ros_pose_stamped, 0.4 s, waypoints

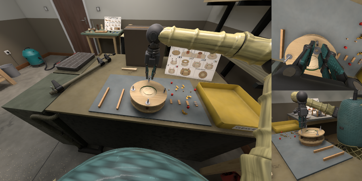R 643 -15 181, 1 0 -100, -1 -100 0, 21. Camera 131 11 517, 72 10 -69, 13 -99 0
pose: {position: {x: 0.6430, y: -0.0147, z: 0.1812}, orientation: {x: -1.000, y: 0.004, z: -0.003, w: 0.002}}
gripper: {position: 0.0209}

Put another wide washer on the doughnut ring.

pose: {position: {x: 0.6547, y: -0.0145, z: 0.1691}, orientation: {x: -1.000, y: 0.005, z: -0.004, w: 0.001}}
gripper: {position: 0.0173}
